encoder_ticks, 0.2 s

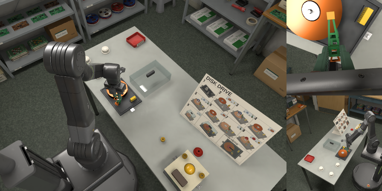R joints -44 25 113 0 42 14, 351 189 99, 0 0 -100, 49 -87 0, 22. Torso joints 492. Base. Camera 81 -389 1100, 33 41 -85, 79 -62 1
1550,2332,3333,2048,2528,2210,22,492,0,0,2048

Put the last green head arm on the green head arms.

1551,2338,3335,2047,2521,2209,0,492,0,0,2048
